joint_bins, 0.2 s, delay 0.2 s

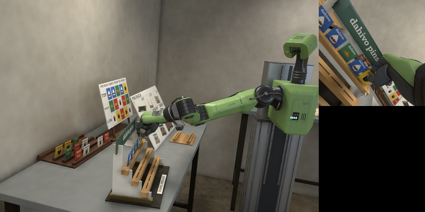R joints 25 68 81 -107 49, 359 -717 163, -37 -33 -87, 7 -94 33, 0, tips 21 49 121, 21 60 125, 5 35 76, -9 33 67. Torso joints 567. Base. Camera 1455 -601 552, -97 -5 -23, -7 100 7

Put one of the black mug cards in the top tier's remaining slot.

128 128 128 128 128 0 128 128 128 128 130 128 128 128 128 128 128 128 128 128 128 128
